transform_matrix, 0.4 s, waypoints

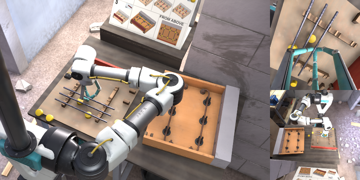R 453 27 32, -1 0 -100, 100 -6 -1, 3, tips 0 -12 199, 5 3 200, -5 3 199. Base. Camera -236 -400 1243, 55 16 -82, 37 -93 6
matrix: 0.062 0.998 -0.006 0.453 0.998 -0.062 0.001 0.027 0.001 -0.006 -1.000 0.032; gripper: 0.003; thumb: 0.000 -0.012 0.199; index: 0.005 0.003 0.200; middle: -0.005 0.003 0.199
base: 0.000 0.000 0.000

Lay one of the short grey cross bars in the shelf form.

matrix: 0.062 0.998 -0.006 0.453 0.998 -0.062 0.001 0.026 0.001 -0.006 -1.000 0.072; gripper: 0.000; thumb: 0.000 -0.007 0.197; index: -0.002 -0.001 0.197; middle: 0.001 0.000 0.196
